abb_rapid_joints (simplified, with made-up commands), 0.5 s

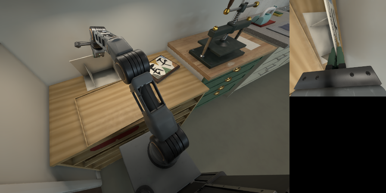R joints -7 43 56 13 50 -92, 725 118 238, 49 24 -84, 87 0 50, 3. Torso joints 448. Base. Head -27 54. Camera 5 133 666, 52 -27 -81, -46 -89 0
MoveAbsJ [-7.3,43.1,56.4,13.4,49.9,-92.2], v10, fine, tool0;
g_MoveTo 2.7;
Set_torso [447.6];
Set_base [0.0,0.0,0.0];
Set_head [-27.3,54.0];

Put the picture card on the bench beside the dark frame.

MoveAbsJ [-2.3,30.6,68.6,16.5,51.1,-98.2], v200, fine, tool0;
g_MoveTo 0.1;
